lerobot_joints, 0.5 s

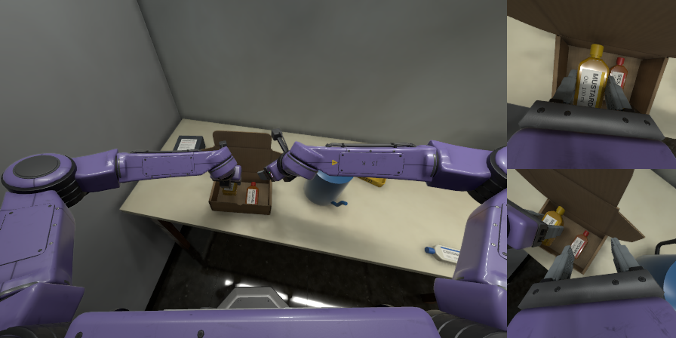R joints 104 44 71 122 44 65 34, 510 -64 209, 52 27 -81, 58 -81 10, 70. L joints 92 34 73 106 44 79 51, 528 79 117, 35 -4 -93, -10 -100 0, 53. Torso joints 744. Base. Camera 126 -2 702, 61 -1 -79, -1 -100 0
{"right_j1.pos": 103.6, "right_j2.pos": 44.4, "right_j3.pos": 70.9, "right_j4.pos": 122.1, "right_j5.pos": 43.9, "right_j6.pos": 65.4, "right_j7.pos": 33.6, "right_grip.pos": 74, "left_j1.pos": 91.6, "left_j2.pos": 33.7, "left_j3.pos": 72.7, "left_j4.pos": 105.6, "left_j5.pos": 43.7, "left_j6.pos": 78.6, "left_j7.pos": 51.4, "left_grip.pos": 56, "t1.pos": 743.6, "forward.pos": 0.0, "left.pos": 0.0, "turn_left.pos": 0.0}

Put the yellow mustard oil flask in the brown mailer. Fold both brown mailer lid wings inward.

{"right_j1.pos": 105.9, "right_j2.pos": 51.3, "right_j3.pos": 73.4, "right_j4.pos": 110.2, "right_j5.pos": 80.1, "right_j6.pos": 61.5, "right_j7.pos": -19.2, "right_grip.pos": 74, "left_j1.pos": 91.4, "left_j2.pos": 33.3, "left_j3.pos": 72.7, "left_j4.pos": 105.1, "left_j5.pos": 43.7, "left_j6.pos": 78.5, "left_j7.pos": 51.4, "left_grip.pos": 53, "t1.pos": 743.6, "forward.pos": 0.0, "left.pos": 0.0, "turn_left.pos": 0.0}
